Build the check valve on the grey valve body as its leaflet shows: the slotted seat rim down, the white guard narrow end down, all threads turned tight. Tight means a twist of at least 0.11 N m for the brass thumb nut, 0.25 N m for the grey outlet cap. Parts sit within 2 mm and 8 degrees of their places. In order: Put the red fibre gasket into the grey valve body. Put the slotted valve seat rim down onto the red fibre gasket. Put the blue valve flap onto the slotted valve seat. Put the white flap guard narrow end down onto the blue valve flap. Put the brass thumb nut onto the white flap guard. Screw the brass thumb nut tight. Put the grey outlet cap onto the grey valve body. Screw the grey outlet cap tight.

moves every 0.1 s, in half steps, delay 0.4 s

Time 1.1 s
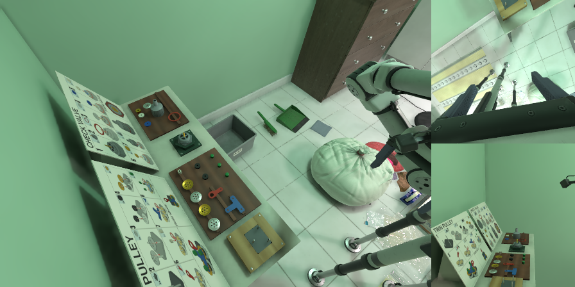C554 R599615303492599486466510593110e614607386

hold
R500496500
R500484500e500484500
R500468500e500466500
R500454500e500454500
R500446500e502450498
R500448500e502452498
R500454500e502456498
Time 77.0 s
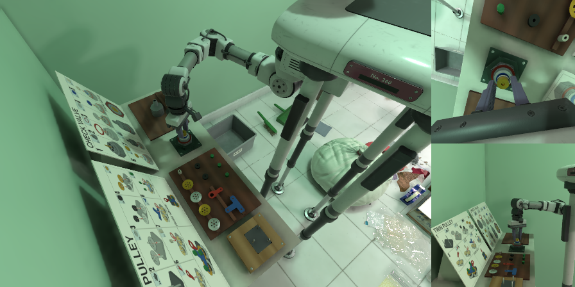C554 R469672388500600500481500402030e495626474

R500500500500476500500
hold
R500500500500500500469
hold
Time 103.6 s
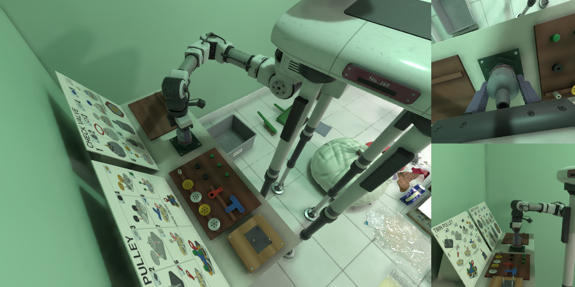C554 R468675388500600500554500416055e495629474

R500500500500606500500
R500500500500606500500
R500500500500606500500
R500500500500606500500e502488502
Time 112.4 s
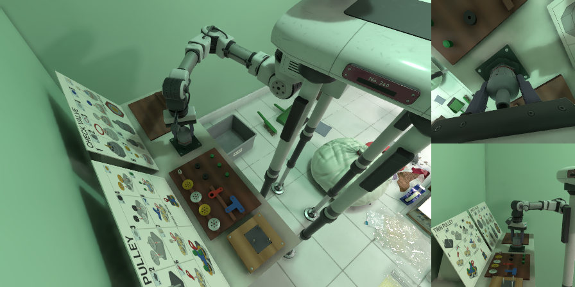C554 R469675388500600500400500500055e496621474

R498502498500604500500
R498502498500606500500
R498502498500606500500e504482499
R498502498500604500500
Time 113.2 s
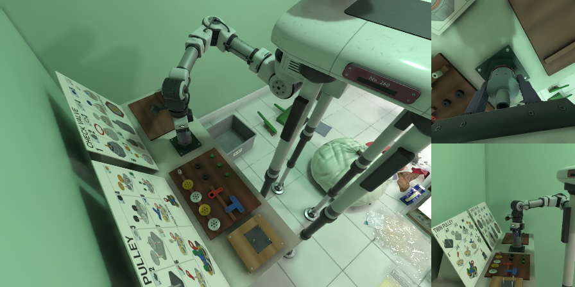C554 R469675388501600500497500600055e498612474

R498500498498560500500
R498500500498546500500
R498500500498532500500
R498500498500526500500
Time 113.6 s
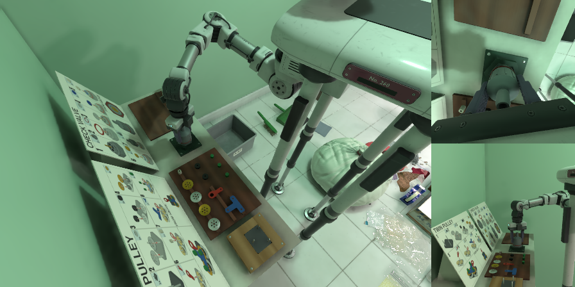C554 R469676388500600501562499579055e499607473

R498500498500520500500
R498500498500516500500
R498500500500512500500
hold
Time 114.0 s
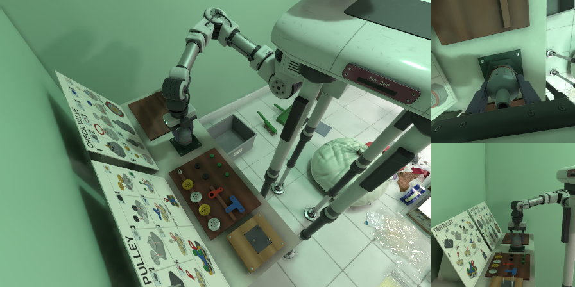C554 R469676388500600500582500558055e499605473

hold
R498500500498502500525
hold
hold
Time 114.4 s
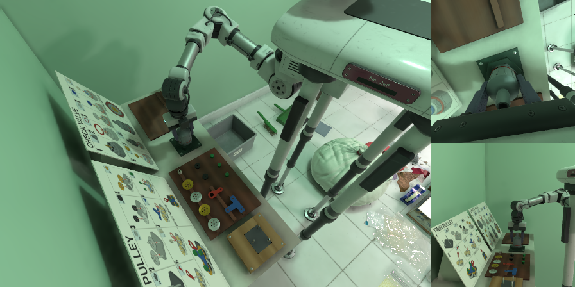C554 R469676388501600500587499549055e499604472

hold
R500500500500502500500
hold
R500498500
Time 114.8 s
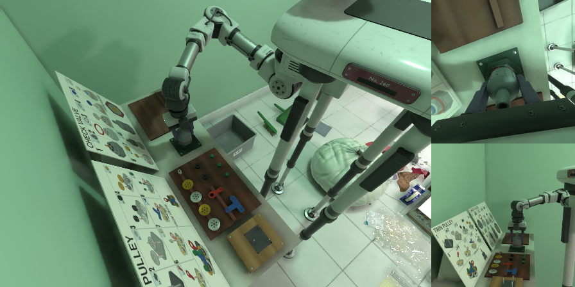C554 R468676388500600500588500548069e500604472

R500484500
R500464500
R502436500e503498503
R502418500500498502500e501506506
R509416504500490508500e512492509
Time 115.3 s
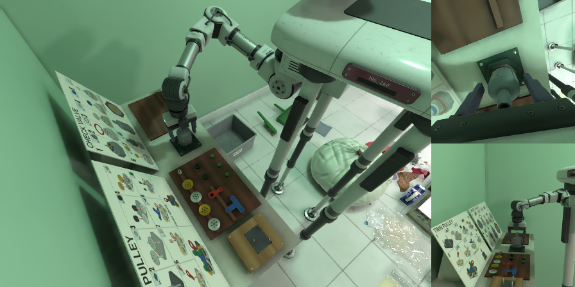C554 R468675388500600500588500548080e500604472

R516424507499482515500
R522442507500478518500
R525462509501476520500
R525474509499474523500
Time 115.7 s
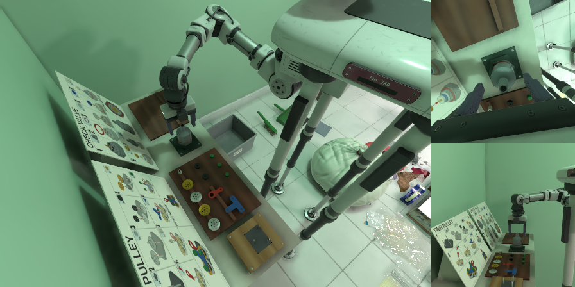C554 R469661388499600500587501549080e502602474

R525476509499472525500
R525476509499472525500
R524478507499472523500
R524478507499474521500
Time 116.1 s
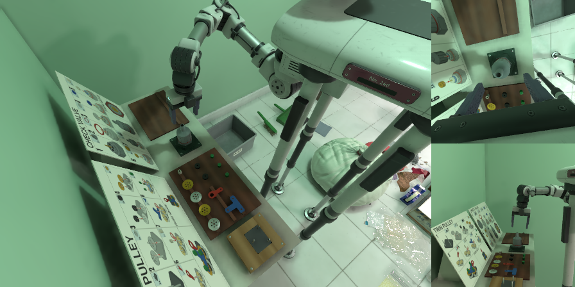C554 R473650390485599498577513562080e508598479

R522478507499476521500
R518482506500482516500
R513488503500486510500
hold
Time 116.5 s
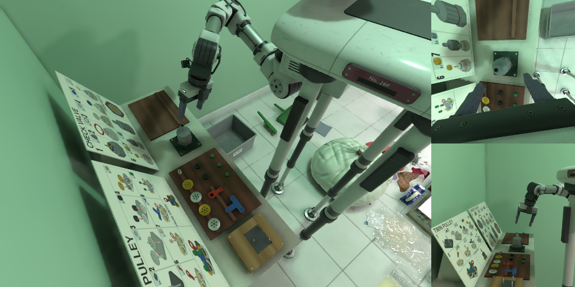C554 R478645391469595492559526576080e515599485

R502500502500498502500
hold
R500500500
hold
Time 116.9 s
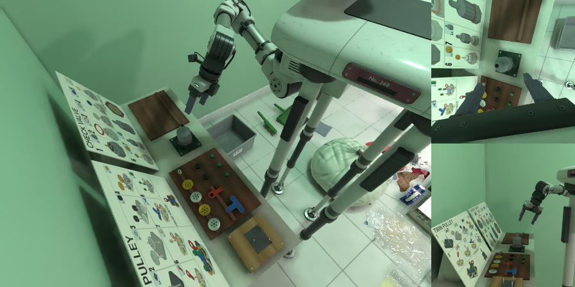C554 R482641392460591488547532583080e518600488

hold
hold
hold
hold
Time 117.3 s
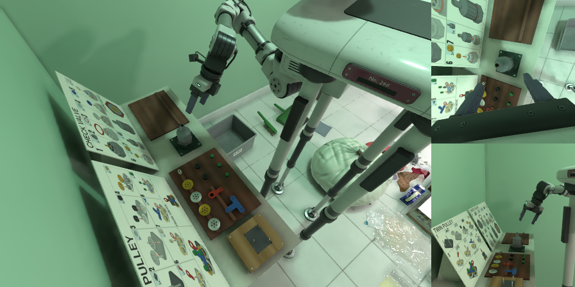C554 R482641392459591487546532583080e519601489

hold
hold
hold
hold
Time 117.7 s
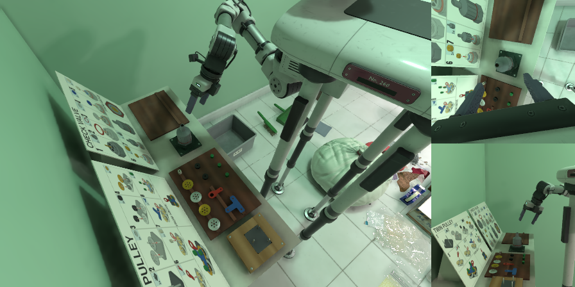C554 R482641392460591487546532583080e519601489

hold
hold
hold
hold
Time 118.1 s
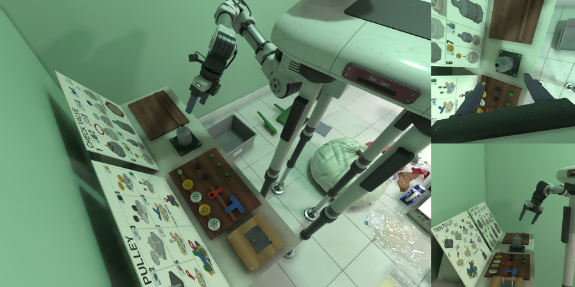C554 R482641392460591488546532583080e519601489

done
